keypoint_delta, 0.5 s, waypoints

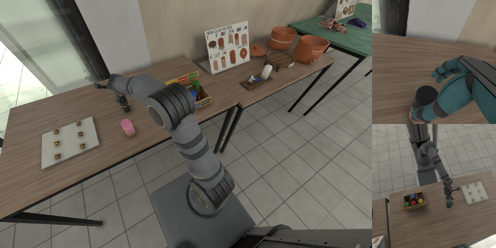R -332 490 547, -45 89 6, 12 -1 99, 61, tips 13 2 105, 18 76 106, 4 76 105. Base. Camera 595, 0 80 60, 100 0 0

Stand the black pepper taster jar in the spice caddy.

R500519500501501512498501486t500508500i500494500m500493500 B500500500
